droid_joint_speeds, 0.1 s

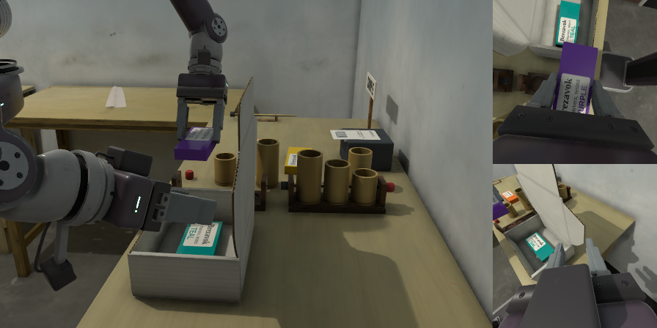R joints 21 34 37 86 -85 -59 19, 549 -176 991, 56 69 -45, 80 -59 9, 40. L joints 19 46 8 94 40 51 39, 471 213 949, -1 -53 -85, -100 1 0, 60. Torso joints 757. Base. Camera 673 -643 1232, -11 92 -37, 99 12 0

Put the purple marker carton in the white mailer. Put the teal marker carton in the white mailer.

[-0.21, 0.99, -1.10, -1.18, -2.13, -0.49, 1.57, 0.58, 0.00, 0.00, 0.00, 0.00, 0.00, 0.00, 0.00, 0.46, 0.000, 0.000, 0.000, 0.00]
